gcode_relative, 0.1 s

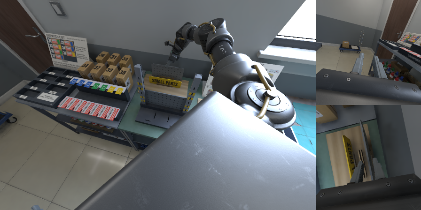R 631 -605 158, 34 24 -91, 58 -82 0, 26. L 347 406 102, 96 29 0, 29 -96 0, 26. Base. Head -41 56. Camera 103 -47 702, 43 -37 -83, -65 -76 0

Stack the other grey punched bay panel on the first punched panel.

T1 G91 G1 X4.4 Y3.1 Z-11.4
